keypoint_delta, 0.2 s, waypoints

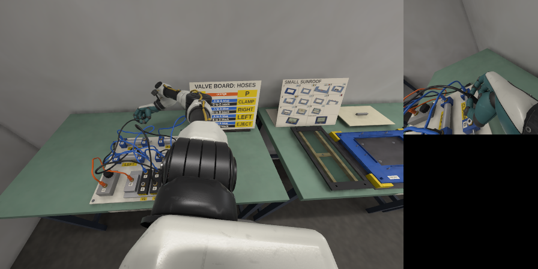R -349 536 545, -38 53 -76, -89 1 45, 2, tips 18 34 106, 19 57 107, 6 46 62, -10 43 56, -23 42 51. Base. Head -85 49. Camera 679, 0 76 65, 100 0 0

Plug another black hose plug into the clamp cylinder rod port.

R513533475490483494498483490t502511495i502489493m500500499r500500500l500500500 B500500500
